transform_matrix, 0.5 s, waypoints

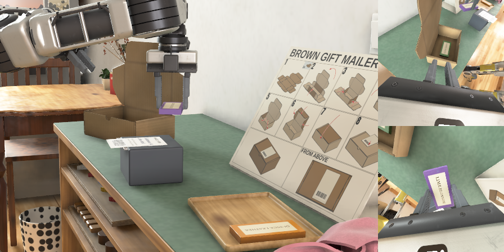R 412 -282 132, 0 -1 -100, 69 -73 0, 49. L 464 148 177, 16 -77 -62, -99 -14 -7, 20. Base. Camera -436 -1244 340, 67 71 -20, 73 -68 1
right matrix: 0.726 0.688 -0.004 0.412 0.688 -0.726 -0.007 -0.282 -0.007 0.002 -1.000 0.132; gripper: 0.049
left matrix: 0.031 -0.987 0.155 0.464 -0.624 -0.140 -0.769 0.148 0.781 -0.073 -0.621 0.177; gripper: 0.020
base: 0.000 0.000 0.000

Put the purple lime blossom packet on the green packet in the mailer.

right matrix: 0.192 0.981 0.001 0.458 0.981 -0.192 0.002 -0.148 0.003 0.000 -1.000 0.121; gripper: 0.046
left matrix: 0.031 -0.987 0.155 0.464 -0.623 -0.140 -0.769 0.149 0.781 -0.073 -0.620 0.177
base: -0.001 0.000 0.000
